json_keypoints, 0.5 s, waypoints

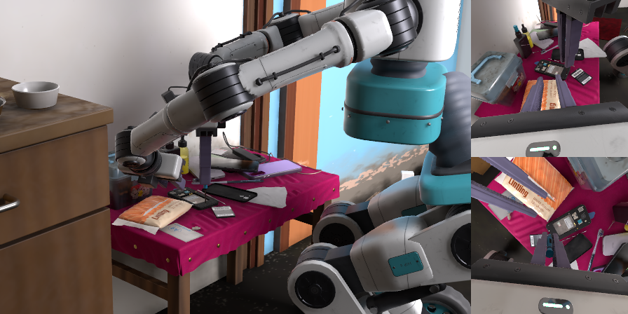R 455 12 77, 0 0 -100, 36 -93 0, 13. L 509 77 80, -1 -82 -57, -100 1 0, 30. Base. Camera -95 1618 706, 27 -91 -32, -96 -29 2
{"right": {"points": [454.5, 12.0, 197.2, 448.7, 27.0, 77.1, 460.6, -3.5, 77.2]}, "left": {"points": [510.1, 175.4, 148.4, 484.1, 77.1, 80.0, 534.0, 76.4, 80.1]}, "base": [0.0, 0.0, 0.000]}

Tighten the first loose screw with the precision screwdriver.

{"right": {"points": [455.4, 10.4, 189.9, 457.0, 20.4, 69.9, 453.4, 0.8, 69.9]}, "left": {"points": [510.1, 175.3, 148.4, 484.1, 77.0, 80.0, 533.9, 76.4, 80.1]}}
